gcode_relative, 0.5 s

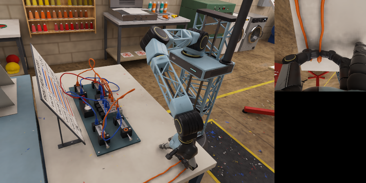R 587 561 13, -21 -7 -97, 8 -100 5, 0, tips 0 -13 157, 30 113 167, 0 8 159, -30 115 165. Base. Camera 1107 930 746, -46 -71 -54, -87 49 8

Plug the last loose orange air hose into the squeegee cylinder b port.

G91 G1 X-0.7 Y0.4 Z19.9
M100 (thumb) 0.0 -6.9 4.7
M100 (index) 0.0 1.1 -1.8
M100 (middle) 0.0 9.3 7.0
M100 (ring) 0.0 -4.5 2.3
